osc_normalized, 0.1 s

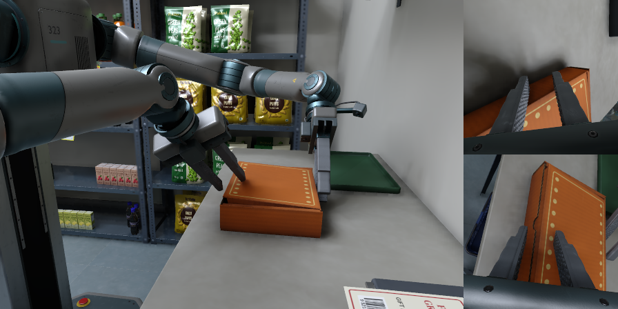R 534 -143 928, 37 57 -73, 89 0 45, 40. L 722 -119 901, 0 -68 -73, 0 -73 68, 36. Base. Camera 635 -774 1166, -14 95 -28, 99 15 0

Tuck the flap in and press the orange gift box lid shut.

[0.005, 0.001, -0.023, 0.000, 0.000, 0.000, 0.37, 0.000, 0.000, 0.000, 0.000, 0.000, 0.000, 0.44, 0.000, 0.000, 0.000]
